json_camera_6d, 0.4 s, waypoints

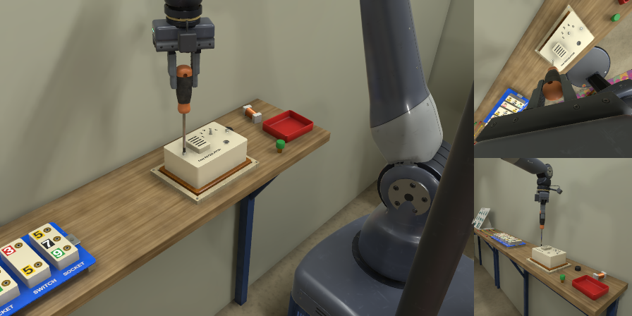R -106 -154 1029, -5 83 55, 96 -11 26, 31. Base. Camera 720, 4 -82 -57
{"arm": {"position": [-0.106, -0.154, 1.029], "rotation": [-0.278, -0.540, 0.794, 0.959, -0.114, 0.258], "gripper": 0.031}, "base": [0.000, 0.000, 0.000]}

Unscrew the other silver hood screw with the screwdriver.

{"arm": {"position": [-0.110, -0.166, 1.014], "rotation": [-0.151, -0.562, 0.813, 0.987, -0.044, 0.152], "gripper": 0.022}, "base": [0.000, 0.000, 0.000]}
